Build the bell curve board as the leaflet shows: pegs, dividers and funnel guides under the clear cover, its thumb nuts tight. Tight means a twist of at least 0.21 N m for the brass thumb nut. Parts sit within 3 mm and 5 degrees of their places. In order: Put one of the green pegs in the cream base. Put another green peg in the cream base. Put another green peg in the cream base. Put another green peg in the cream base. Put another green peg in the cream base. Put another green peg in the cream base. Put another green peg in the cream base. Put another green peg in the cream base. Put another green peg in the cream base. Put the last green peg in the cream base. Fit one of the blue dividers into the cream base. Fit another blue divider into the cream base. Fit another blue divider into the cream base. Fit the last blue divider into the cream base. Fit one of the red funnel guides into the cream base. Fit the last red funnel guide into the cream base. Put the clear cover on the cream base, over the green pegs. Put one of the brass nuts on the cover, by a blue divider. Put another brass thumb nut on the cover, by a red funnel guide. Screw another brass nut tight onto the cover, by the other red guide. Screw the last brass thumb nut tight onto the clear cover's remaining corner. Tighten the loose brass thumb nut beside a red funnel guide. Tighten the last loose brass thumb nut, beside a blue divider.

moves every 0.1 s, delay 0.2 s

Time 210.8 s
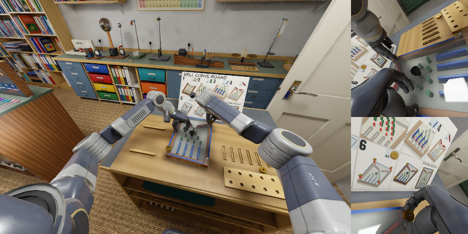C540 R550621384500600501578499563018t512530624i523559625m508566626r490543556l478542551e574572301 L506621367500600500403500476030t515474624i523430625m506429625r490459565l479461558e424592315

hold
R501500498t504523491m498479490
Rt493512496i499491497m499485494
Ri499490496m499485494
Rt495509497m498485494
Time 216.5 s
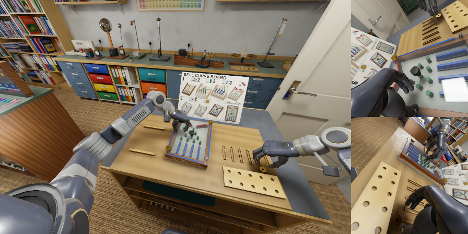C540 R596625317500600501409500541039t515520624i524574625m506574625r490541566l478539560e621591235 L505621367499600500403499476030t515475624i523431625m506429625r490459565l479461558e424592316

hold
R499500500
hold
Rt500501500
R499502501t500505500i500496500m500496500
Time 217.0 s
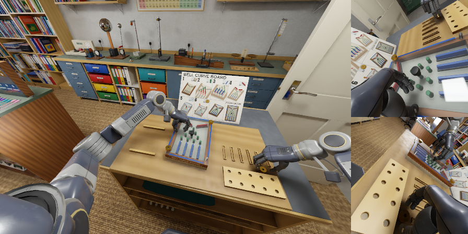C540 R597629316500600500407500538039t515520624i524574625m506574625r490541566l478539560e621591235 L505621367499600500403499476030t515475624i523431625m506429625r490459565l479461558e424592316

R498506501
R498508501t500504500i500496500m500496500
R499507501t500504500i500496500m500496500
R499505500i500496500m500496500
Rt500503500i500496500m500496500
Rt500504500i500496500m500496500
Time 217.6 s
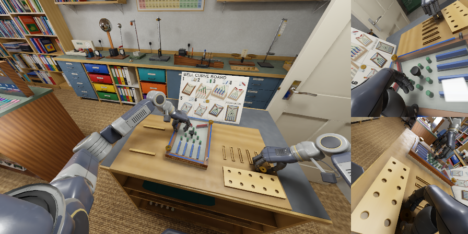C540 R597632317500600500407500538027t515526624i524568625m506568625r490541566l478539560e620593235 L505621367499600500403499476030t515475624i523431625m506429625r490459565l479461558e424592316

Ri500496500m500495500
Rt500499500i500495500m500501500
Rt500504499i499499500m500498499
Rt501511497i499497499m500496498r500500498l501500498
Rt501515496i499496498m500494498r500500497
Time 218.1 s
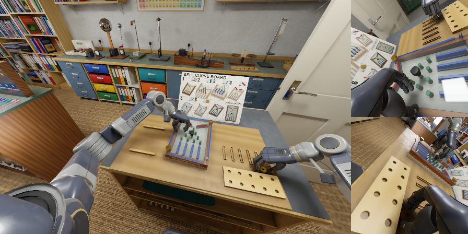C540 R597632316500600500407500538022t515527625i524563626m506565625r490541566l478539560e620593235 L505621367499600500403499476030t515475624i523431625m506429625r490459565l479461558e424592316

Rt501511497m500495498l501500497
Ri499495498m500494498r500500497
R497495501r500500497l501500498
R494488501i499495499l500500498
R485481502500501499500r500500497l500500498
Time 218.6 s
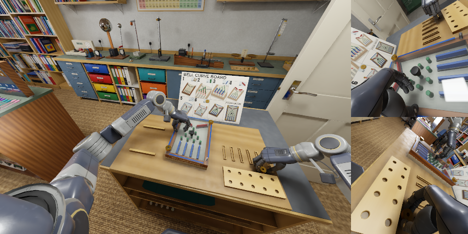C540 R596632317500600500407500538020t516529624i524564625m506565625r490540562l479539556e620593235 L505621367499600500403499476030t515475624i523431625m506429625r490459565l479461558e424592316

R472477503500502499500
R460476505500503500500r500501497l500501498e502492509
R452478506500503500500e502492513
R448481506500503500500e500495517
R448482506500504500500r500501498l500501498e499494521
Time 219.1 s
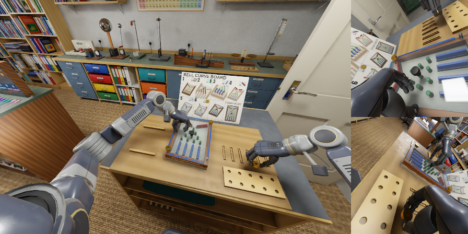C540 R580620318501600500409501541020t516529624i524564625m506565625r490541558l479540553e621589239 L505621367499600500403499476030t515475624i523431625m506429625r490459565l479461558e424592316

R447484506500504501500e498492524
R446487505500504501500e496493528
R447490506500504500500t500511497r499502499e494493531
R447492506500504500500l500501500e491492534
R451497505500503500500e489494532
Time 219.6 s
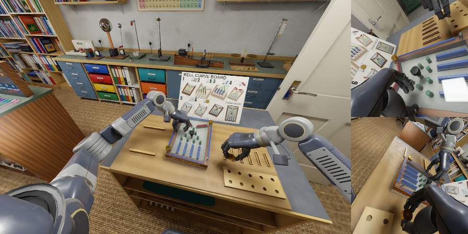C540 R552612322501600500412501548020t516529624i524564625m506565625r490542556l478541551e619585253 L505621367499600500403499476030t515475624i523431625m506429625r490459565l479461558e424592316

R459502504501502501500e489497526
R472507503501502501500t500512497i499494498m500493498
R486510501t500513496i499493498
R495509500
Rt500511498i499495499m500494498
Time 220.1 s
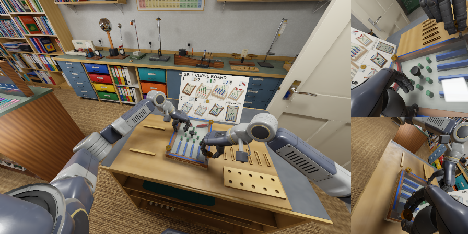C540 R534614323500600500414500551020t515529624i524563625m506565625r489543556l478542551e615584265 L506621367499600500403499476030t515475624i523431625m506429625r490459565l479461558e424592316

Rt500510498
hold
Rt501511497
hold
R499501498502500502500
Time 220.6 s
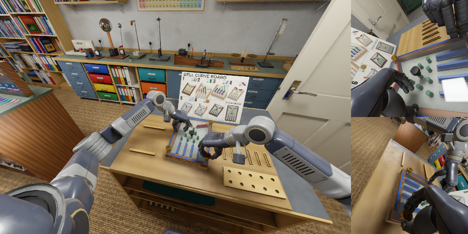C540 R533615323500600500414500551020t515529624i523563625m506565625r489543556l478542551e614585265 L505621367499600500403499476030t515475624i523431625m506429625r490459565l479461558e424592316

R499502498
R500504500
R500504502
R500503501
R499503500
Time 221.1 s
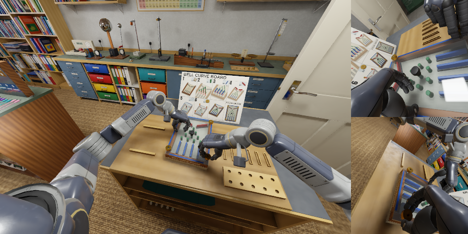C540 R533617323498600502414497551020t515529624i523563625m506565625r489543556l478542551e615587263 L505621367499600500403499476030t515475624i523431625m506429625r490459565l479461558e424592316

hold
R499502500
R500503500
R500504500
R500504500
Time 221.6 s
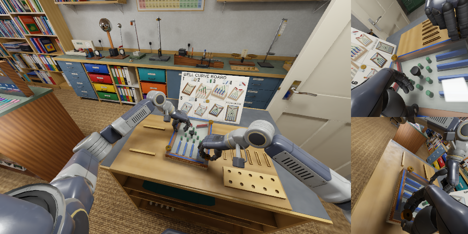C540 R533618323498600502414497551020t515529624i523563625m506565625r489543556l478542551e614587263 L505621367499600500403499476030t515475624i523431625m506429625r490459565l479461558e424592316

hold
Ri500495498
Rt500513496i500494498m499493497
Rt500510497i500495498m499494497
hold
Ri499496499m500494498
R496501500t500507499i499497500m500496499
R486501498t500502500i500499500m500499500
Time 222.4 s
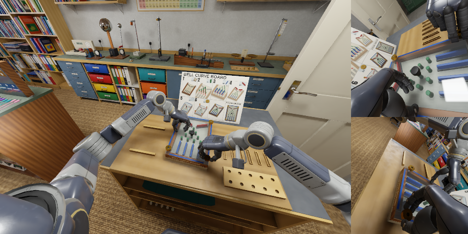C540 R533619323498600502414498551020t515529624i525563625m506565625r489543556l478542551e614588262 L505621367499600500403499476030t515475624i523431625m506429625r490459565l479461558e424592316

R476501497499500499500t501500500i500501500m500501500
R472501503t502502499i501504500m500504500
R477500512t500503498i500505500m500505500e488493522
R488500518499500499500t498501499i500506500m500506500
R498500519t496496499i500507500m500506500r500499502l500500503
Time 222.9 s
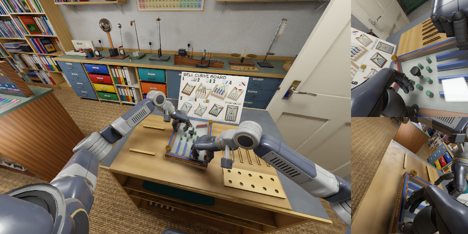C540 R524620325499600501414499552026t518525624i525565625m506567625r489543556l478542551e610587271 L506621367499600500403499476030t515475624i523431625m506428625r490459565l479461558e424592316

R508500516t496494500i500506500r500498506l500499504
R515500510t497494500i499504500r500498504l501497506
R519501501t497493501r500498506l501498503
R517502491t497491501r500499505
R510502483t499490501l500500502
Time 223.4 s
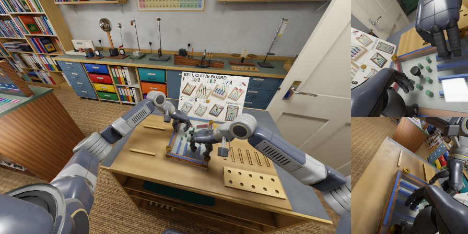C540 R528619331500600500414500552033t514525623i524573625m506572625r490541561l478540556e610586272 L506621367500600500403499476030t515474624i523430625m506428625r490459565l479461558e424592316

R502501480t502492501
R491500482t504497501r500500501e503499496
R484500489t505501501l501500501
R481500499t503503500
R482500508t502506500
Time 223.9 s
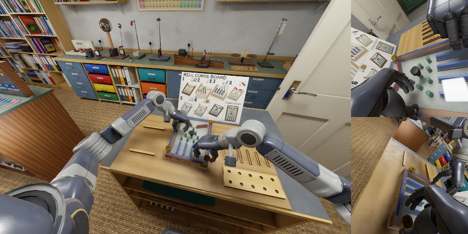C540 R528620323500600500414500552046t514512625i524573625m506572625r490540566l478540558e612587268 L505621367499600500403499476030t515475624i523431625m506429625r490459565l479461558e424592316

R489500516t500509499l500499501
R498500520t498511499
R509500518t494509499
R517500513t492504500
R520501503t492499500
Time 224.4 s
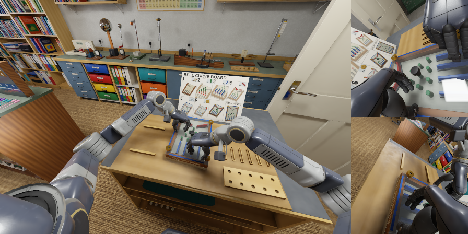C540 R524620330500600500414500552033t521525624i524573625m506572625r490540566l478539560e608586274 L506621367500600500403500476030t515474624i523430625m506428625r490459565l479461558e424592316

R519502493t494495501e511502484
R512501485t496492501e511501484
R503501481t500489502
R492501482t504490501
R484501486t508494501
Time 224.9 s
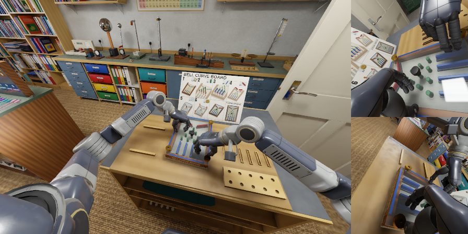C540 R531620326500600501414500552035t506523624i524573625m506572625r490540566l478539560e612587267 L505621367499600500403499476030t515475624i523431625m506429625r490459565l479461558e424592316

R480500496t511500501
R480500506t510507500
R487500515t507511500
R497500520t502513499
R508500519t497511499
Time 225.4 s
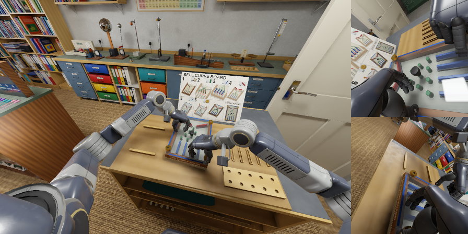C540 R523620326500600499414501552045t521513625i524573625m506572625r490540566l478539560e609587273 L505621367499600500403499476030t515475624i523431625m506428625r490459565l479461558e424592316

R516500513t495507499e504497496
R520501503t493501500e509498489
R519501494t492496501
R513502485t492490502
R505502480t496485503
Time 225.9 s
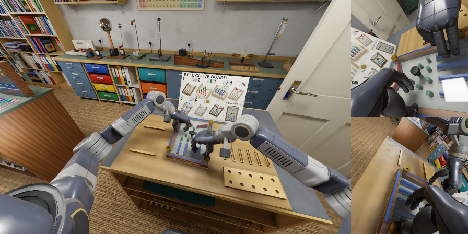C540 R529620330500600500414500552023t516535621i524573625m506572625r490540566l478539560e611586270 L506621367500600500403500476030t515474624i523430625m506428625r490459565l479461558e424592316

R494502480t501482503
R485502484t506482503
R480501494t511492502
R480500505t514502501
R486500514t512510501
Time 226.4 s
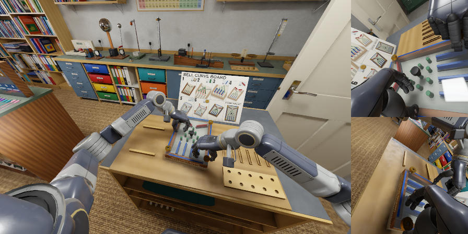C540 R526620324501600500414500551051t508507624i524573625m506572625r490540566l478539560e610587269 L505621367499600500403499476030t515475624i523431625m506429625r490459565l479461558e423592316

R495500519t507515500
R506500519t499517499e499496504
R515500515t496514499
R521501505t493506500
R521502495t492499501
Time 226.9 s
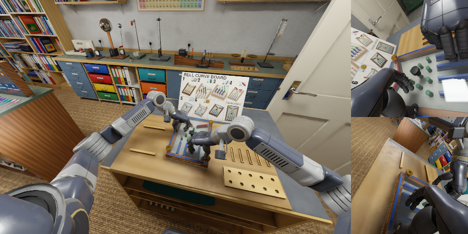C540 R525620331500600500414500552032t527526623i524573625m506572625r490540566l478539560e609586273 L506621367500600500403500476030t515474624i523430625m506428625r490459565l479461558e424592316

R515502486t490491502
R509501482t488483503
R507495485t491474505
R508490490t495466506
R511491490t499462506
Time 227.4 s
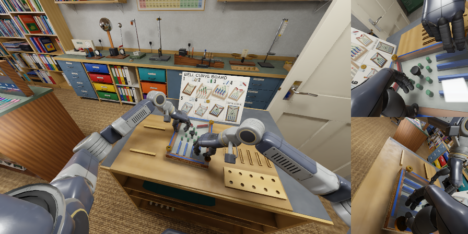C540 R530619326500600501414499552013t510545618i524573625m506572625r490540566l478539560e613587266 L506621366500600499403500476030t516474624i524430625m506428625r490459565l479461558e425592315

R509501492t503472502
R504508497t505498501
R500511500t505510500e500503497
R499507501t503513500e501500499
hold
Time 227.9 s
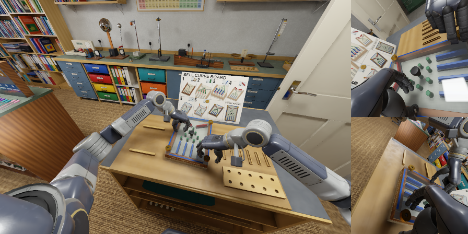C540 R533620323500600500414500552046t514512625i524573625m506573625r490540566l478539560e614588264 L505621367499600500403499476030t515475624i523431625m506429625r490459565l479461558e424592316

Rt501504500
hold
R499501500500501500500t500504500i500496501m501496501
R499501499500502500500t500505500
R500500499500503500500t500505500i500495500m500496500
R500500499500503500500t500505500i500493500m500494500
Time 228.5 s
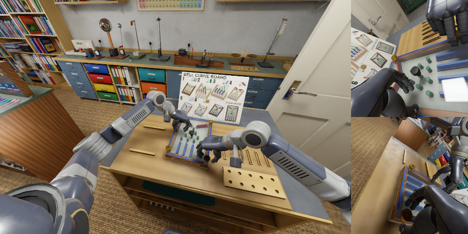C540 R533621324500600500415500552034t515522625i524571626m506571625r490540566l478539560e614588264 L505621367499600500403499476030t515475624i523431625m506429625r490459565l479461558e424592316

R499500500500503500500t500505500i500493500m500494500
R499500500500504500500t500505500i500494500m500495500
R499500500500504500500t500500499i500493500m500494500
R500500500500503500500t501508498i500495498m500496498
R500500500500503500500t502520494i498491496m499492496r500500498l501501498
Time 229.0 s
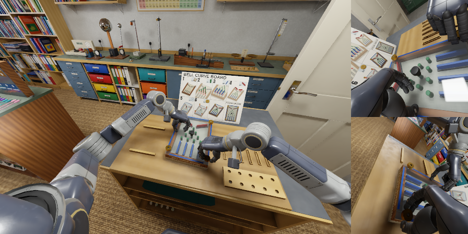C540 R533621323500600500418500558022t515527625i524564626m506564626r490540566l478539560e614588263 L505621367499600500403499476030t515475624i523431625m506429625r490459565l479461558e424592316

R500500499500504500500t503530489i497487494m499488493r500500497l501501497
R500500500500506500500t504531489i497485495m499487494
R499500500500514500500m500486494r500500497l501501498
R499499500500522500500t505529489r500500497l501501498
R499500500500525500500i498484494l500500498
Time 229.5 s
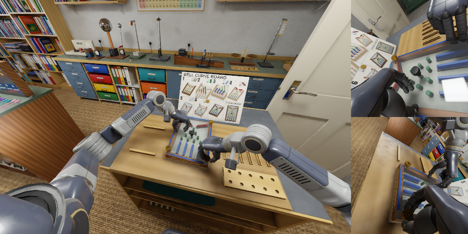C540 R533621323500600500424500566019t514529624i523563625m506562625r490540563l479540557e614588263 L505621367499600500403499476030t515475624i523431625m506429625r490459565l479461558e424592316

R499500500500526500500r500500497l500500498e496500507
R499500500500526500500
R499500500500526499500r500501497l500501498
R499500500500526500500
R499500500500526500500
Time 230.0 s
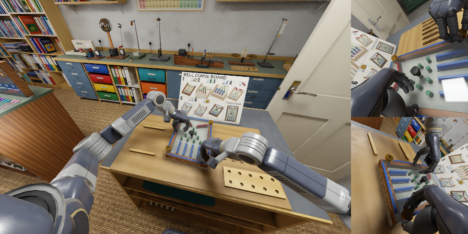C540 R533621323500600500463500593018t513529624i524562625m507563625r490540559l478540554e611590267 L505621367499600500403499476030t515475624i523431625m506429625r490459565l479461558e424592316

R499499500500526500500t508529489r500501498l500501498e484500522
R500499500500524500500
R500499500500514500500t510529489m498485493r500501499
R499499500500505499500
hold
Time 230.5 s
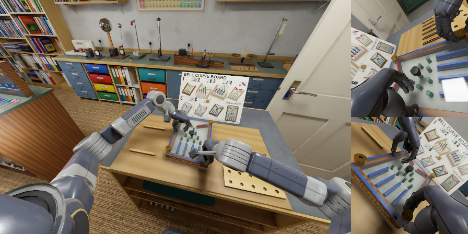C540 R533621323499600501507500600019t512529624i524562625m508564626r490542556l478542551e604591275 L506621367499600500403499476030t515475624i523431625m506429625r490459565l479461558e424592316

R500500500
R500500500499503500500
R500500500499513500500t509529489r500501500
R500500500500523500500
R501500499500527500500e480493522
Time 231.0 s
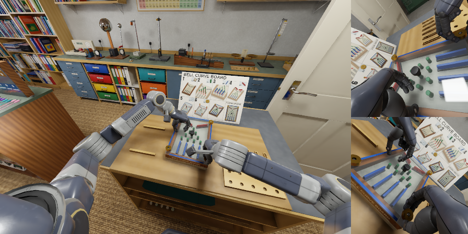C540 R533621323500600500513500599018t514529624i524561625m507563625r490542556l478542551e602592278 L506621367499600500403499476030t515475624i523431625m506429625r490459565l479461558e424592316

R501500499500528500500e482477526
R501499499500529499500t503527489i497487495m499483492e483471527
R501499499500529499500e482469525
R502499499499529500500e482460523
R502499498499529500500e485455520
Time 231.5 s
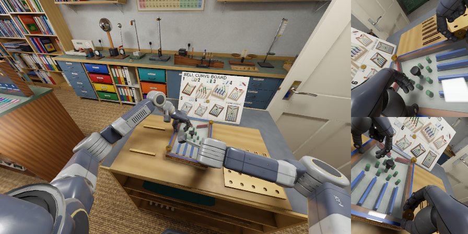C540 R533621323500600501559500581017t516531624i524560625m507565626r490543556l478542551e592582291 L506621367500600500403499476030t515474624i523430625m506428625r490459565l479461558e424592316

R503499498499529500500e482459516
R503499497499526499500t511527489i498490496m497479491e482468512
R503499496499517499500
Rt503524490i498491497m497476489
Rt494516493i498491497m500482493
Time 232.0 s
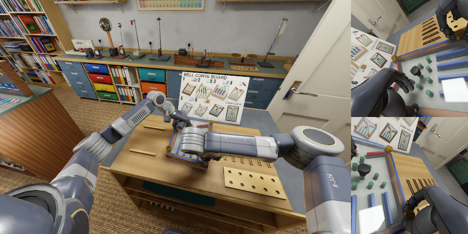C540 R533621324500600501590499545010t521536623i523555624m507567626r490543556l478542551e584564298 L506621366500600499403500476030t516474624i523430625m506428625r490459565l479461558e424592315

hold
R500499498500500500500t494516493m502483493
Rt494517493i498490496m500481492
R500500498
hold
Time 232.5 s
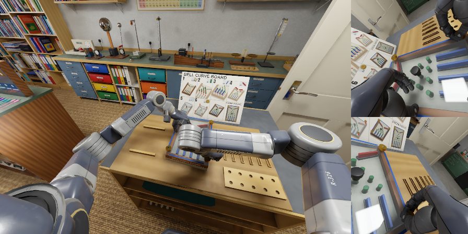C540 R533621325500600502591499542001t525542621i522553624m506564626r490543556l478542551e583564298 L506621366499600500403499476030t516475624i523430625m506429625r490459565l479461558e424592315

Rt494519492i499490496m498481492
hold
Ri498489496m497481492
Rt494516491
Rt496512493i497489495m498484492
